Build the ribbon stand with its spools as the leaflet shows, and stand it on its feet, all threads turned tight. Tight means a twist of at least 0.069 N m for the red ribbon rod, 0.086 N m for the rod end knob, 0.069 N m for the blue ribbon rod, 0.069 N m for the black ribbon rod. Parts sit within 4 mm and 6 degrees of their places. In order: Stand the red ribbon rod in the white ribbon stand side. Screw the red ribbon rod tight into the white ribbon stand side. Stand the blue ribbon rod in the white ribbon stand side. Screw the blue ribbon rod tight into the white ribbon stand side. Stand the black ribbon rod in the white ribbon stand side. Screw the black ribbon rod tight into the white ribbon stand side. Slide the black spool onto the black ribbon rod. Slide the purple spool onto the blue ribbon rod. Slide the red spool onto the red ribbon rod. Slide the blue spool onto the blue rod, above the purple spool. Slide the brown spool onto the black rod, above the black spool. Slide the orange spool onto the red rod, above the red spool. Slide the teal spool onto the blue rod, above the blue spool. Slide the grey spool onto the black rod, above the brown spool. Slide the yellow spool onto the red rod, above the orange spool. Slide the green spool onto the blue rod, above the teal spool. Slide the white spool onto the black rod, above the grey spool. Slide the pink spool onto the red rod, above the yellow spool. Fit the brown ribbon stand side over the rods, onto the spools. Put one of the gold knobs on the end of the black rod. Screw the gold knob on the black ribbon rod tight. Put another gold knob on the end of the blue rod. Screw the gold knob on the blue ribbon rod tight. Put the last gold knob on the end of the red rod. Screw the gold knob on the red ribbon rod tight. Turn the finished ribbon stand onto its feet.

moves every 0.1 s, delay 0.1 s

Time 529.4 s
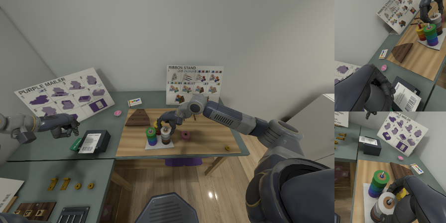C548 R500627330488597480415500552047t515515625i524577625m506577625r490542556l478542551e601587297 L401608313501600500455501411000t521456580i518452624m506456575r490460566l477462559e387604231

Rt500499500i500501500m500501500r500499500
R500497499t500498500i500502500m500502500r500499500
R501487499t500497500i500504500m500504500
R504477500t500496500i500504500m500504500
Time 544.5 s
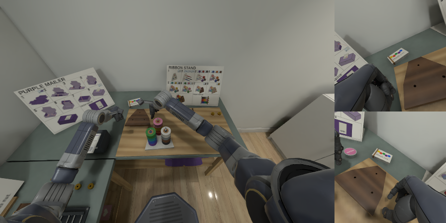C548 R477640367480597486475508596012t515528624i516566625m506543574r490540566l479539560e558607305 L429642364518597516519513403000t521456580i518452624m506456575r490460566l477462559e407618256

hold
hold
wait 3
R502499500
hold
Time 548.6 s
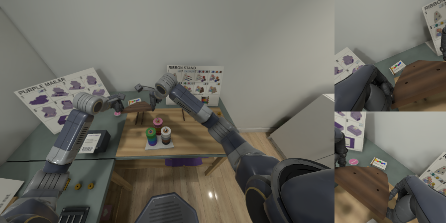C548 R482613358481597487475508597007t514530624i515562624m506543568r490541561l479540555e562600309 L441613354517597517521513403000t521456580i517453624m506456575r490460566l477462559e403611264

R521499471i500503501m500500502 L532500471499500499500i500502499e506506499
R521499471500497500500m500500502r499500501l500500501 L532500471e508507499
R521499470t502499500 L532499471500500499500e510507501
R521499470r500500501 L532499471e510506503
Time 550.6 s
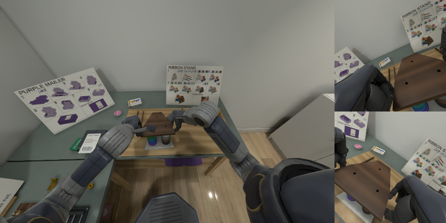C548 R511618329479597493473501596011t512528624i515565625m507543573r490541565l479540559e581620281 L470618325514596523522520405000t521456580i517453624m506456575r490460566l477462559e413621258

R495505497500499501500
R495502496
L505503498i500499500
hold
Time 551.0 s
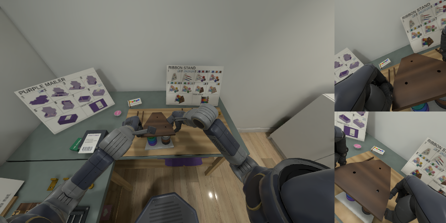C548 R511620329478597494474500596011t512528624i515565625m507543573r490541565l479540559e581622279 L470619325514596525522522405000t521456580i517453624m506456575r490460566l477462559e413622256

L505502498i500498500
R495497496 L505499498
R495494496 L505497498
R495493497 L505495498i500498500
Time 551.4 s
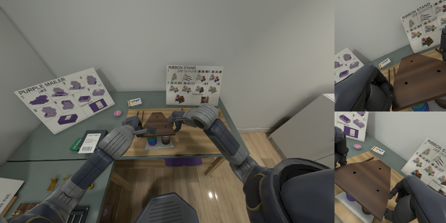C548 R511619329478597494474500596011t512528624i515565625m507543573r490541565l479540559e581621279 L470618325514596525522521405000t521456580i517452625m506456575r490460566l477462559e413622257

R496493497 L505493498
R496495496 L506495498i500498500
Li500497500
hold
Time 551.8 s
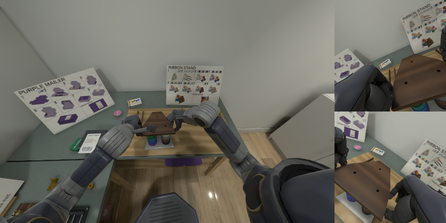C548 R511617329478597494474500596011t512528624i515565625m507543573r490541565l479540559e581620282 L470616325514596525522521405000t521456580i517451625m506456575r490460566l477462559e413621259

L505500498
Li500497500
R495501497502499500500 L505504499501502498500
R495502498503499498500 L504507499503502497500
R495503497 L504506498
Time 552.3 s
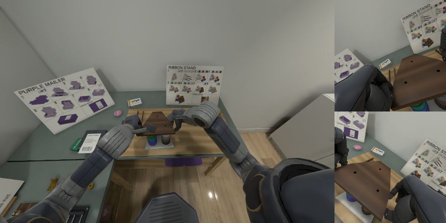C548 R511617329479597494474500596011t512528624i515565625m507543573r490541565l479540559e581620281 L470617325514596525522521405000t521456580i517450625m506456575r490460566l477462559e413622257

R496504497 L505505498e499501493
R496504497 L505505498e499500496
R496504497 L505505499e501502496
R496503497 Le501502498
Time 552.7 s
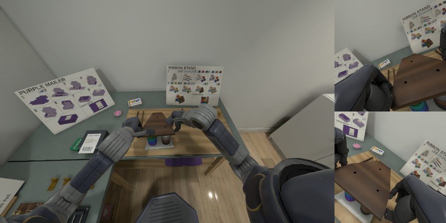C548 R510619329481598496474498596011t512528624i515565625m507543573r490541565l479540559e581621280 L470620325516595527522523405000t521456580i517449625m506456575r490460566l477462559e413623252

hold
hold
R496504497 L505504498
R496508497 L505508498
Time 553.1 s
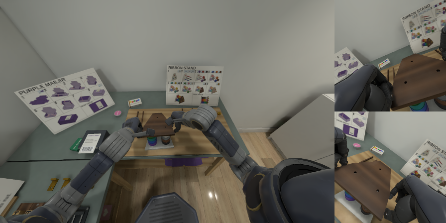C548 R510620329481598496474499596011t512528624i515565625m507543573r490541565l479540559e581622279 L470621326516595527522523405000t521456580i517449625m506456575r490460566l477462559e413624252

R496509497 L505510498
R496508497e501503494 L505509498
R495505497 L505505498
hold
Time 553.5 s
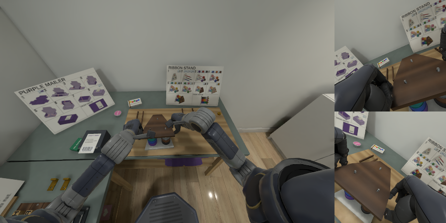C548 R510624329481598496474499596011t512528624i515565625m507543573r490541565l479540559e581623276 L470624326516595527522523405000t521456580i517449625m506456575r490460566l477462559e414625248

hold
R501500497 L501500498
R505499497 L496500497i500498500
R508498498 L492498497500501499500
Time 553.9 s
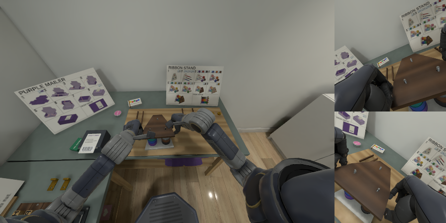C548 R511625329481598496474498596011t512528624i515565625m507543573r490541565l479540559e581624275 L470625326516595527522523405000t521456580i517449625m506456575r490460566l477462559e414625247

R510494499 L490494498i499498500
R509484500t500499500i499501500m500500501r500500501l500499501 L491484499i499500500
R507476500 L493476499i500501500e491490520
R505476500i500501500 L495476499i500499500
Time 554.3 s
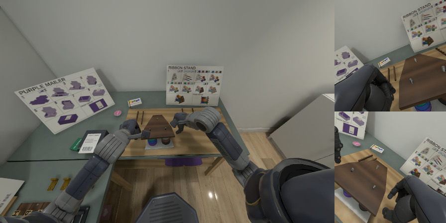C548 R514621329480598496473498596012t515528624i515566625m507543573r490540565l479539559e583623275 L466622325518595527521523405000t521456580i517452624m506456575r490460566l477462559e412625246

R504481500 L497481498
R502490499 L499490498i500499500
hold
R500499498 L500499499
